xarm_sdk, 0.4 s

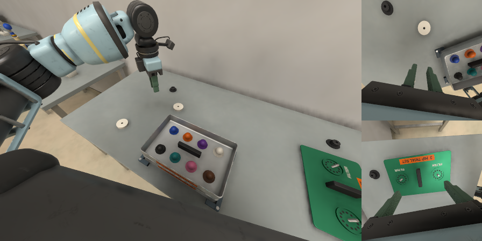R 381 -483 980, 0 0 -100, -100 10 0, 110. L 564 220 999, -1 1 -100, -77 -64 1, 26. Base. Camera 194 19 1287, 61 15 -78, 25 -97 0
right.set_servo_cartesian([380.8, -483.2, 980.1, 179.9, -0.1, -95.5])
right.set_gripper_position(850)
left.set_servo_cartesian([563.8, 219.8, 999.2, 179.7, 0.7, -50.6])
left.set_gripper_position(199)
base.move(0.0, 0.0, 0.0)

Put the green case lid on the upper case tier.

right.set_servo_cartesian([385.7, -473.5, 968.8, 180.0, -0.5, -100.3])
left.set_servo_cartesian([563.9, 219.6, 999.7, 179.7, 0.7, -50.6])
